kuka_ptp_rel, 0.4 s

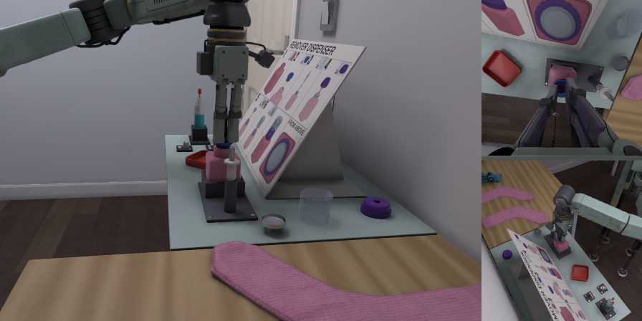R joints -24 105 78 102 73 99 -62, 642 -238 120, 0 0 -100, -33 -94 0, 13. Torso joints 582. Camera 233 -787 293, 60 73 -31, 78 -62 4

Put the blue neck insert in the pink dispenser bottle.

PTP_REL {A1 -0.06, A2 -0.67, A3 0.87, A4 0.57, A5 0.77, A6 -0.78, A7 -0.16}
